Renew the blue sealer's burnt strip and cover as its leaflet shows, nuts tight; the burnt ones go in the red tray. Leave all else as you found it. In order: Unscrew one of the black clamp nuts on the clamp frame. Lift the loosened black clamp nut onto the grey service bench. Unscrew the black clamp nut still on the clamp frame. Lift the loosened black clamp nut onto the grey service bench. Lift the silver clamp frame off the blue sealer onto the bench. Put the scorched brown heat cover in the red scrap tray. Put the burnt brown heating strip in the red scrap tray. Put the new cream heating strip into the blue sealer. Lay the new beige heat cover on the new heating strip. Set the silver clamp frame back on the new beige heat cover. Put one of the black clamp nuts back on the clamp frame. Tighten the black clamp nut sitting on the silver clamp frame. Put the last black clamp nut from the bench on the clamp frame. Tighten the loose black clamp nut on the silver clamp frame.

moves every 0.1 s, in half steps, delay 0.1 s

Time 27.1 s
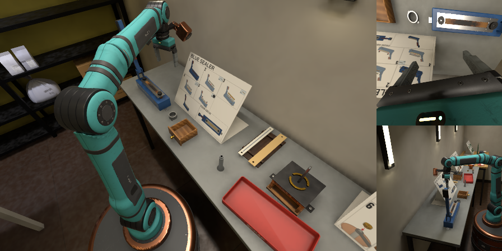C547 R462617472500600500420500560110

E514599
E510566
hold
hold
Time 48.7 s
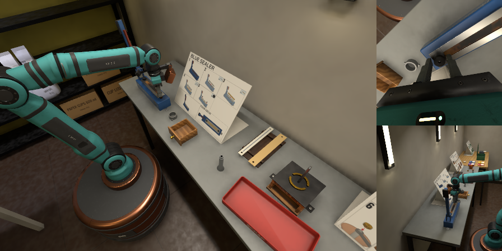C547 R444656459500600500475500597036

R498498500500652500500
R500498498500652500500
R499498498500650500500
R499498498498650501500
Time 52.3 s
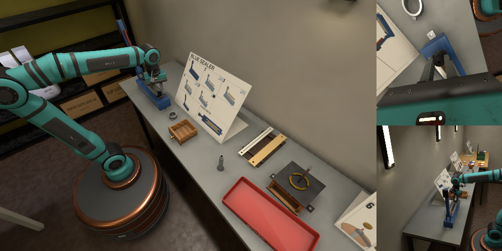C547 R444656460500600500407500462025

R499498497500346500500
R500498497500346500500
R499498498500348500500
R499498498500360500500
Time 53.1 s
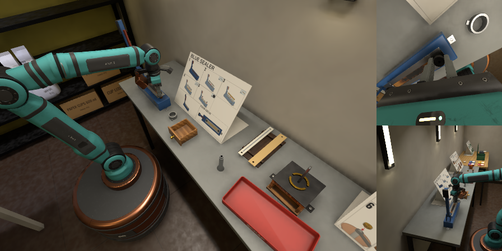C547 R444656460500600500525501403025

hold
hold
hold
R501498498500516500511
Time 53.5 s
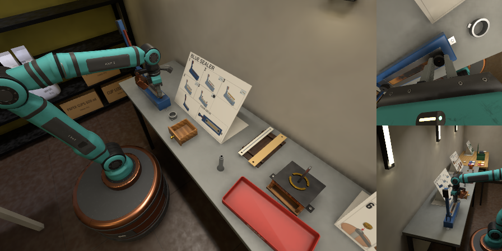C547 R444656459500600500530500405025

R501498498500536500500
R499498498500574500500
R498498500500608500500
R498498500500634500500
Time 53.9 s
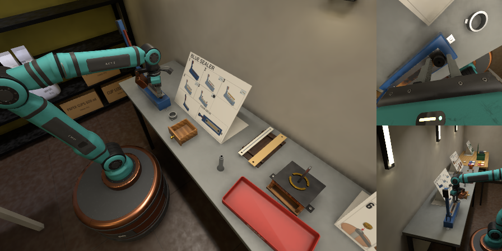C547 R444656459500600500509500400036

R498498500500646500500
R498498498500650500500
R497498499500650500500
R499498498500650500500
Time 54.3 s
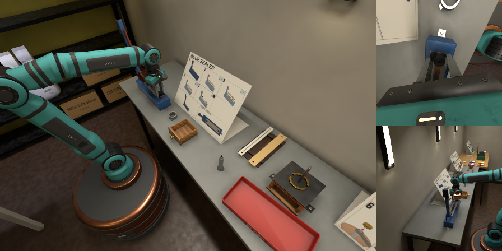C547 R444656460500600500438500422036

R499498499500652500500
R498498499500652500500
R499498497500652500500
R498498498500652500500
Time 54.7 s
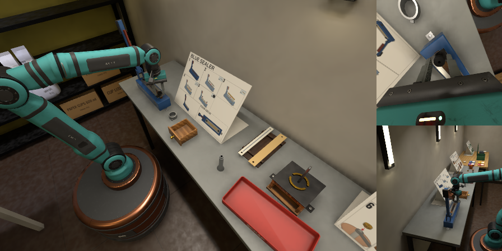C547 R444656460500600500402500480036

R500498498500652500500
R498498500500652498500
R498498501499650498500
R497498500499650498500
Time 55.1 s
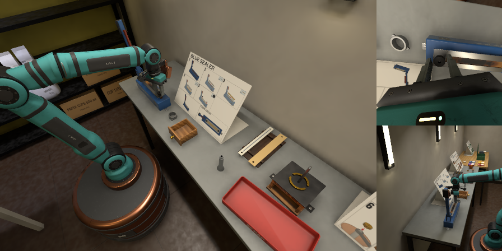C547 R444656459499600500418499557036

R499498499500652500500
R499498497500652500500
R499498497500652500500
R498498498500652500500
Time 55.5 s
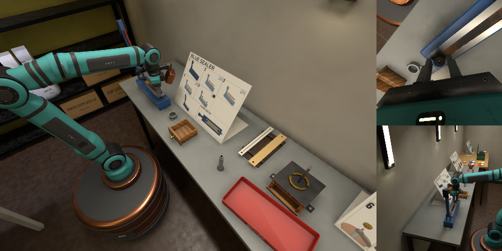C547 R444656459500600500495500600036

R498498500500652500500
R498498500500652500500
R500498500500650500500
R499498498500650500500
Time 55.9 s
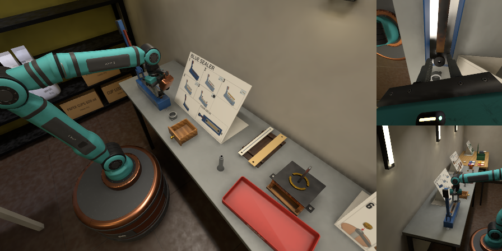C547 R444656459500600500561500579036

R498498499500650500500
R498498499500644500500
R498498499500632500500
R500498498500596500500
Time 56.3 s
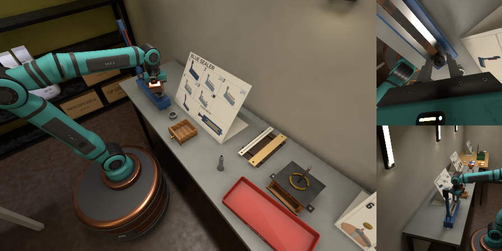C547 R444656460500600501600500503036

R500498498500558500500
hold
hold
hold
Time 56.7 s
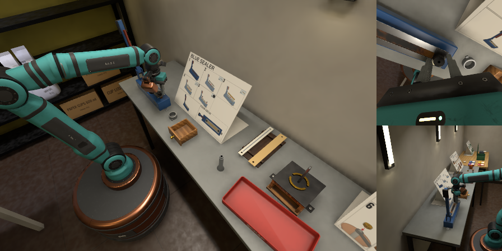C547 R444656459500600500596500471036

hold
R497498499498486501464
R497498499498466501500
R497498499500428500500
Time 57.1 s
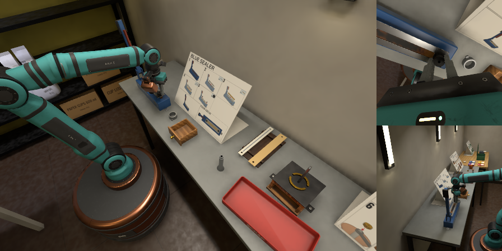C547 R444656459500600500596500472025

R498498499500392500500
R498498498500366500500
R498498498500352500500
R498498500500348500500
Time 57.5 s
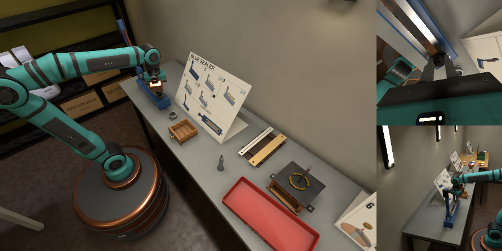C547 R444656459500600500597500526025

R498498499500346500500
R498498499500346500500
R499498499500346500500
R499498498500346500500
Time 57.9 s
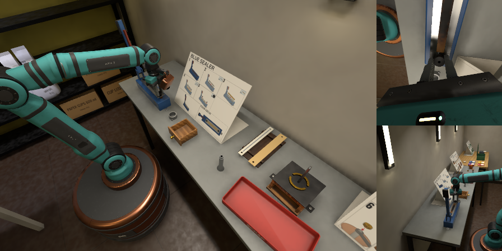C547 R444656460500600500547500588025

R497498499500346500500
R498498498500346500500
R498498498500346500500
R498498498500346500500
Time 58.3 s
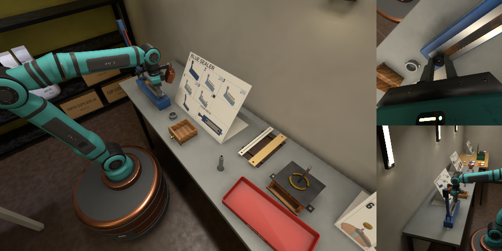C547 R444656460500600500468500595025

R498498499500346500500
R498498499500346500500
R499498499500346500500
R499498498500346500500
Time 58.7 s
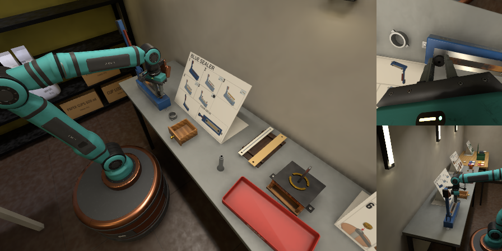C547 R444656460500600500409500541025

R499498498500346500500
R498498498500346500500
R498498498500346500500
R499498498500346500500
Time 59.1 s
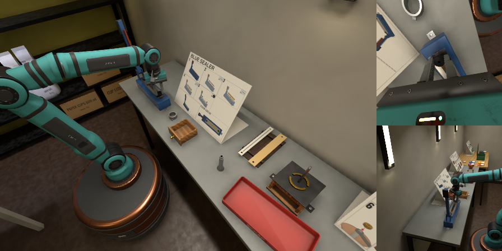C547 R444656460500600500408500462025

R499498497500346500500
R498498499500346500500
R499498498500348500500
R499498498500360500500
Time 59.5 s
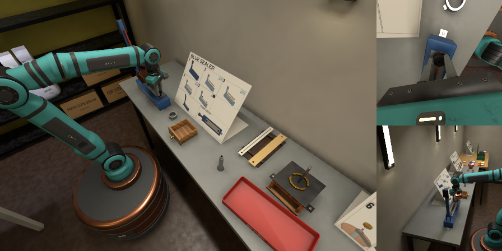C547 R444656460500600500465500406025

R499498498500378500500
R500498498500416500500
hold
hold
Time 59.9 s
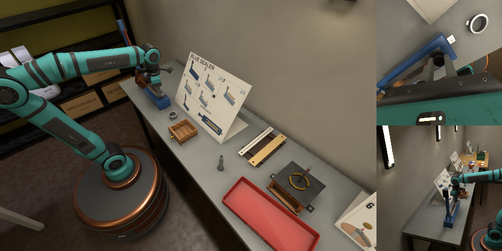C547 R444656460500600500525500403025

hold
R498498499500498500500
hold
R498498499500502500511
R499498497500514500500
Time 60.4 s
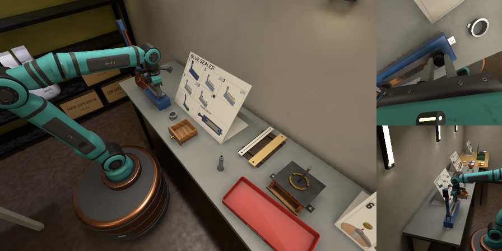C547 R444656460500600500530500404025

R499498497500534500500
R499498498500570500500
R498498500500608500500
R498500500500634500500
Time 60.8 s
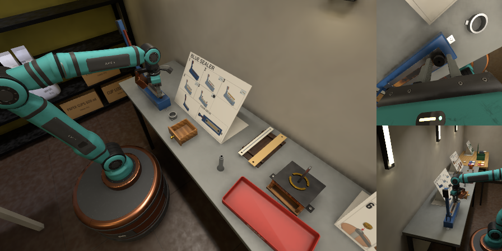C547 R444656459500600500516500401036

R500500500500648500500
R500498498502652500500
R499498498502654499500
R499498498502654499500
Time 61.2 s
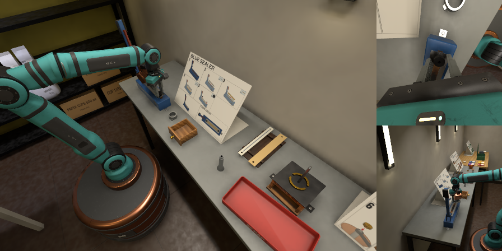C547 R444656460500600499446499416036

R499498499500654500500
R498498499500654500500
R498498499500654500500
R498498500500654500500
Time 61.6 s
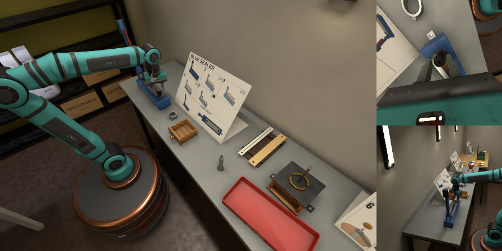C547 R444656459500600500402500482036

R498498498500654500500
R498498499500654500500
R499498498499654498500
R499498498499654498500
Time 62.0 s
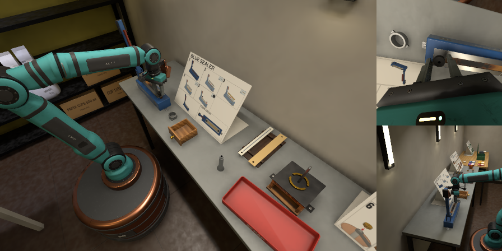C547 R444656459499600500420499560036

R499498499499654499500
R498498499500654500500
R498498499500654500500
R498498500500654500500
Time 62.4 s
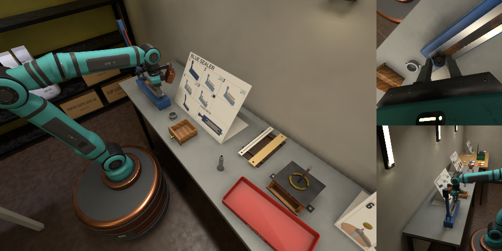C547 R444656459500600500489500599036

R500498498500654500500
R499498498500654500500
R499498498500654500500
R499498498500652500500
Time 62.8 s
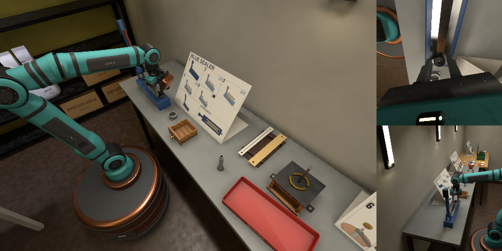C547 R444656459500600500565500576036

R498498499500642500500
R498498499500628500500
R498498499499590502500
R498498500500552502500
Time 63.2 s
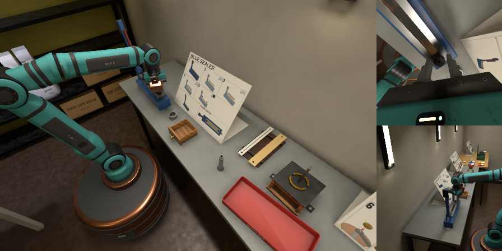C547 R444656459500600500600500509036

hold
hold
R500498498500502500500
hold
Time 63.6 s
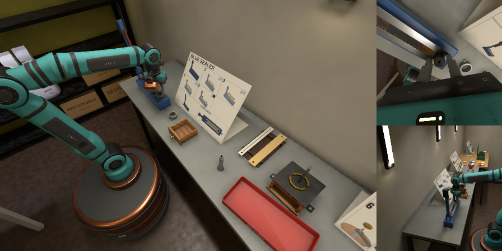C547 R444656460499600500599501486036

hold
R498498498500486500464
R498498498500466500500
R498498498500428498500
R498498498500392500500
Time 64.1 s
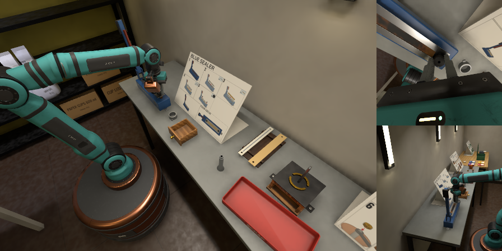C547 R444656459499600500599501488025

R498498498500364500500
R498498500500352500500
R498498499500348500500
R498498499500346500500
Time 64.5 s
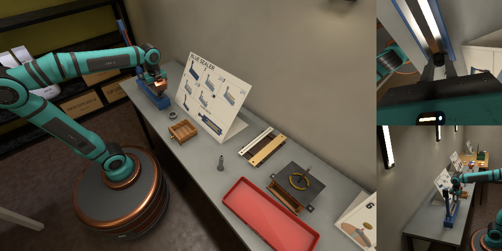C547 R444656459500600500586500551025

R499498499500346500500
R499498498500346500500
R497498499500346500500
R498498498500346500500
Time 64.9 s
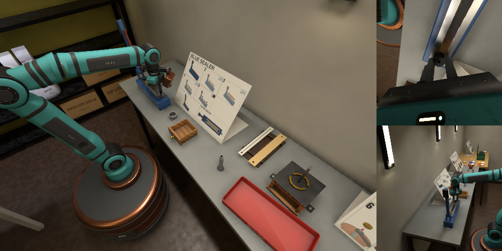C547 R444656460500600500522500598025

R498498498500346500500
R498498498500346500500
R498498499500346500500
R498498499500346500500
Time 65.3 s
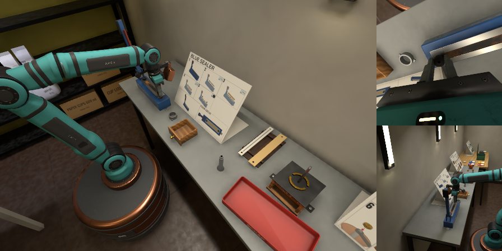C547 R444656460500600500453500588025

R499498499500346500500
R499498498501346502500
R499498498501346502500
R498498498500346500500
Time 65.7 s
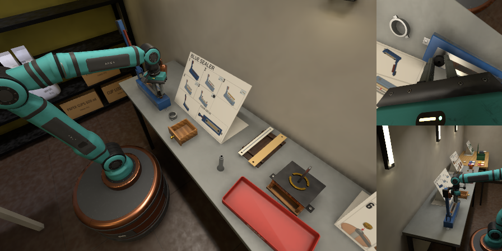C547 R444656460500600500401500516025

R498498498500346500500
R499498498500346500500
R499498497499346502500
R498498499499346502500
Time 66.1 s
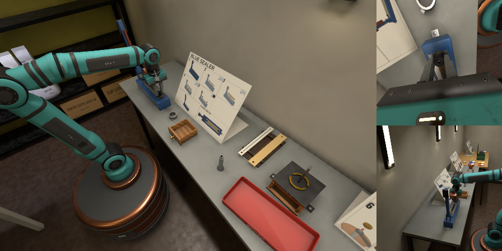C547 R444656460500600500421500439025

R499498498500348500500
R499498498500356500500
R499496498500372500500
R500492498500408500500
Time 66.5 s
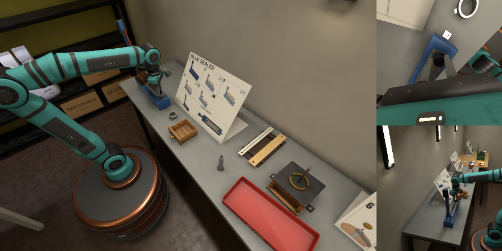C547 R444656459500600500490500401025

R498490500
R498490500
hold
hold
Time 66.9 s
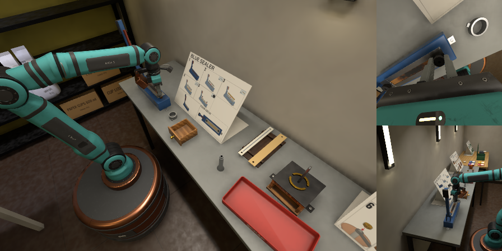C547 R444655459500600500529500404025

hold
R499476497
R499456497500504500500
R498448493500530500500
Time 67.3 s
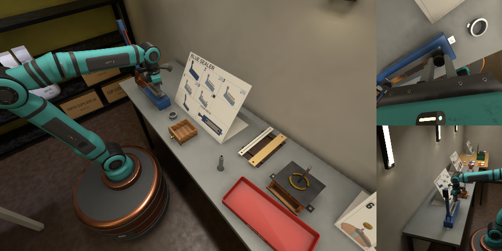C547 R444654460500600500530500404025

R497458489500562500500
R494478484500598500500
R493492480500622500500
R493502478500634500500
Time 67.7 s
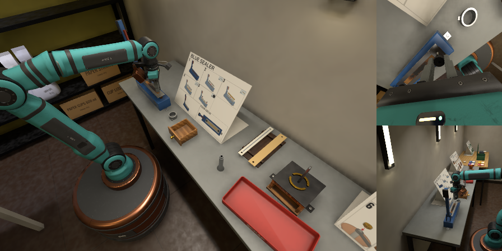C547 R444647458500600500497500400025

R493506477500640500500
R492508475500640500500
R492508475500642500500
R491508476499642498500
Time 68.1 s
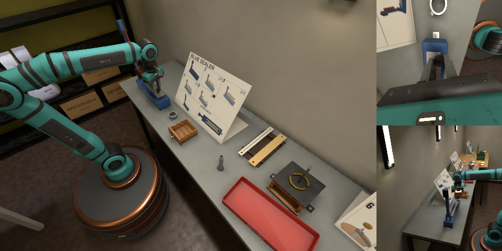C547 R443648455500600500438500422025

R493508475498642499500
R493508475500642500500
R491508476501642498500
R491508476500642498500
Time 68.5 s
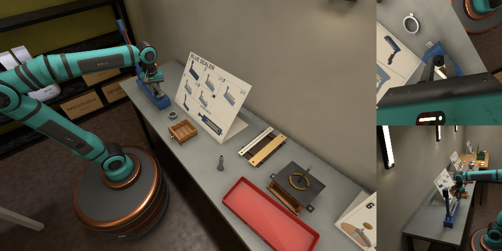C547 R442650452500600500401500485025

R491508476500642498500
R492508475500642500500
R494508476500644500500
R493508476500644500500
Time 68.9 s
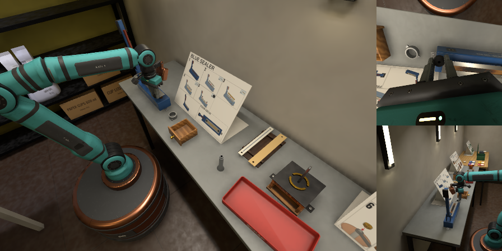C547 R441652448500600500424500565025

R493508476500644500500
R492508476500642500500
R493508475500642500500
R493508476498642500500
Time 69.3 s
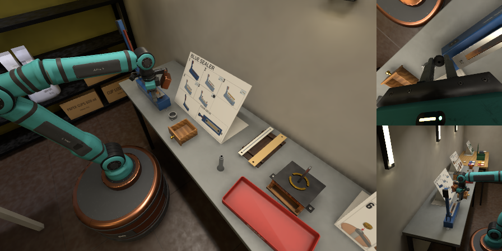C547 R440653444500600500490500599025

R492510476498642500500
R493516475500642500500
R493526477500642500500
R493544478500634500500
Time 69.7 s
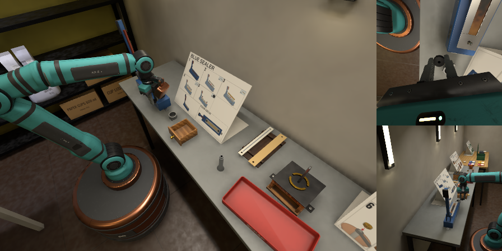C547 R439655441500600500561500579025

R495562480500620500500
R495582484498588499500
R497590489500554500500
R498584495500526500500
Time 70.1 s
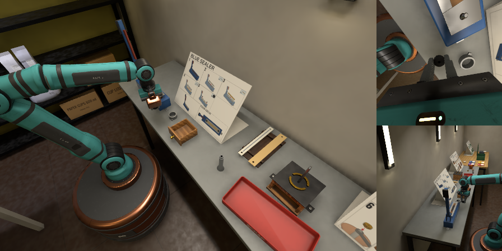C547 R438665438500600500595500530025

R499568498
R499544498500504500500
hold
hold
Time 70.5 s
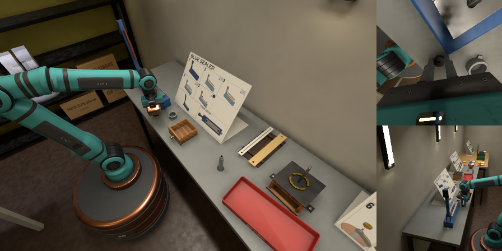C547 R438676437500600500597500523025

hold
hold
R498498500500502500519
hold
hold
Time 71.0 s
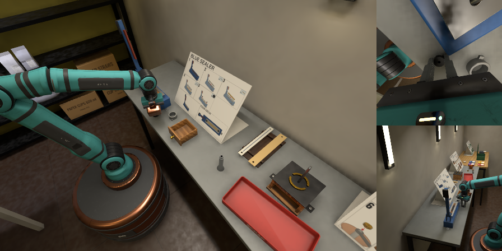C547 R438676437500600500597500523026

hold
R500494498
R500478498
R498452500
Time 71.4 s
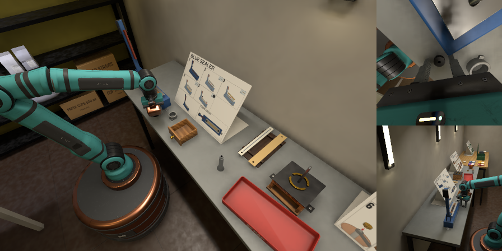C547 R438676437500600500598500522044

R493416505502502500500
R483386513504504501500
R458374534512512503500
R432378559520522502500
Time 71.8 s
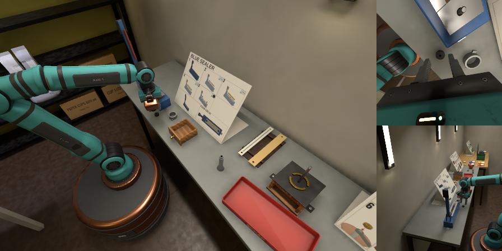C547 R437664439500600501598500521044

R405406585528532504500
R390436607534538504500
R391462625538542503500
R405474639540544501500
